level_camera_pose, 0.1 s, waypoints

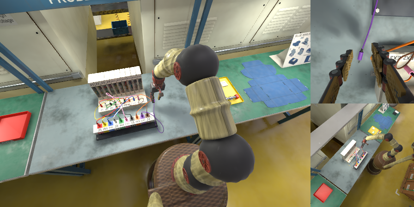R 5 812 534, -7 100 1, -95 -6 -32, 39. Base. Camera 921, 0 86 52, 100 0 0
R501703384493600501405494468039 B500500500

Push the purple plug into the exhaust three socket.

R499713388491598519400491499039 B501499500
